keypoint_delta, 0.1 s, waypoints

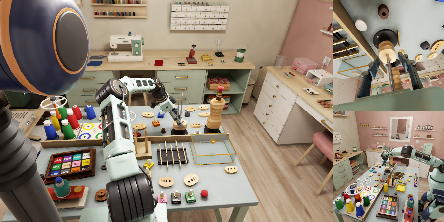R 97 721 951, 55 84 5, -9 0 100, 67. Base. Camera 1683, 2 57 82, 100 -3 0

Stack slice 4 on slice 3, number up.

R461480499498501502498499502 B500500500
